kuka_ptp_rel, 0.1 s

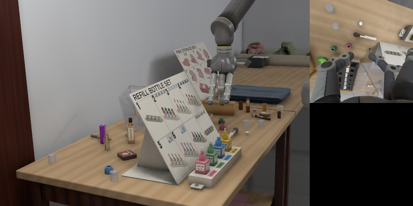R joints 1 17 2 127 -7 43 -113, 473 20 146, -1 6 -100, -16 99 6, 42, tips 0 -34 176, 30 125 156, 0 32 178, -30 117 164. Torso joints 749. Base. Camera -64 1630 543, 45 -86 -24, -89 -46 -3

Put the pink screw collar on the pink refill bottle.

PTP_REL {A1 1.68, A2 1.00, A3 -0.87, A4 0.32, A5 1.07, A6 -1.44, A7 0.15}
